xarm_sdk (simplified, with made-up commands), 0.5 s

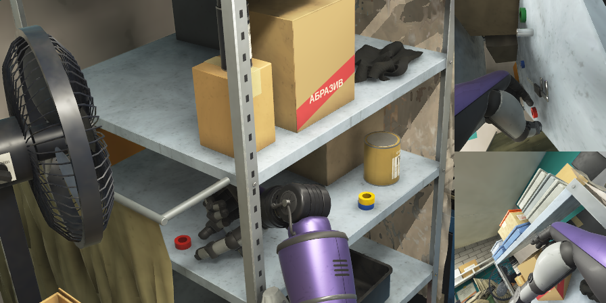R 469 0 581, 18 98 -2, 89 -15 43, 168, tips 26 -18 216, 37 182 218, 7 183 219, -22 184 213, -49 181 180. L 885 395 30, 70 43 -57, -53 85 -1, 31, tips 26 -42 217, 29 -122 219, 8 -76 130, -17 -70 116, -37 -68 105. Camera -22 1513 1040, 52 -71 -47, -83 -55 -8
right.set_servo_cartesian([469.1, 0.4, 580.8, 93.0, -64.6, 166.9])
right.set_gripper_position(850)
right.move_thumb(26.2, -18.5, 216.2)
right.move_index(36.9, 182.3, 218.3)
right.move_middle(6.9, 183.1, 219.3)
right.move_ring(-21.9, 183.8, 212.8)
right.move_little(-49.1, 180.7, 180.0)
left.set_servo_cartesian([884.9, 394.9, 29.9, -179.0, 55.2, -147.3])
left.set_gripper_position(159)
left.move_thumb(25.7, -41.5, 217.4)
left.move_index(29.4, -122.1, 219.1)
left.move_middle(8.2, -76.1, 129.9)
left.move_ring(-17.1, -70.3, 115.7)
left.move_little(-37.1, -68.5, 104.7)

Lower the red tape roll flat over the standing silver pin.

right.set_servo_cartesian([469.5, -0.1, 580.7, 92.9, -64.6, 167.1])
left.set_servo_cartesian([923.3, 371.6, 35.7, -179.9, 59.2, -133.2])
left.set_gripper_position(163)
left.move_thumb(25.8, -40.9, 217.4)
left.move_index(30.4, -123.1, 219.1)
left.move_middle(7.5, -76.1, 129.6)
left.move_ring(-17.2, -70.4, 115.0)
left.move_little(-36.6, -68.5, 104.8)
